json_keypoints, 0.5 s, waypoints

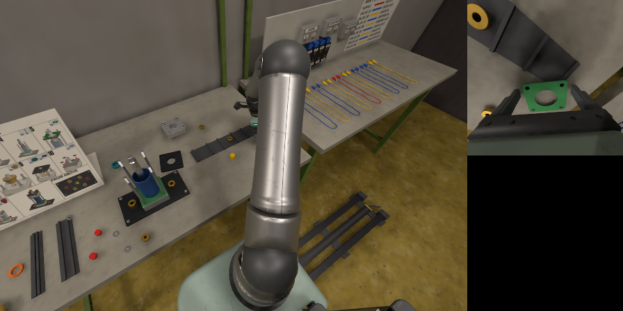R 496 -345 21, -7 -18 -98, 68 -73 9, 104. Base. Camera -3 110 679, 53 -33 -78, -53 -85 0
{"arm": {"points": [504.8, -323.3, 138.6, 454.3, -300.1, 15.5, 538.5, -389.9, 26.2]}, "base": [0.0, 0.0, 0.000]}

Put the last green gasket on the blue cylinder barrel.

{"arm": {"points": [504.8, -323.3, 142.4, 462.7, -309.0, 20.4, 530.3, -381.1, 29.0]}, "base": [-0.1, 0.2, 0.000]}
